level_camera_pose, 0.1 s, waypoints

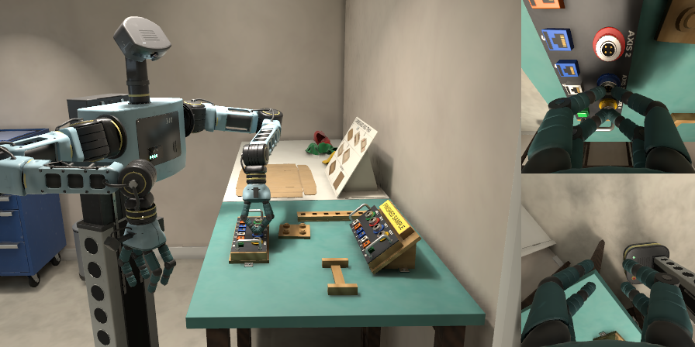R -247 450 843, 0 100 0, -85 0 53, 38, tips 18 -27 131, 19 27 131, -19 26 131, -19 -26 131. L -24 499 1227, -1 95 -32, 100 0 -3, 6, tips 18 11 128, 19 -11 128, -19 -5 130, -19 5 130. Base. Camera 561, -1 26 97, 100 3 0
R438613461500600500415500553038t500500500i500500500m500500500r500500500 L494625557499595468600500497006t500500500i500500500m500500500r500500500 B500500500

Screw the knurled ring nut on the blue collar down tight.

Ri500501500 L492626558481595473581500441000t501482491i500529482m500532475r500468475
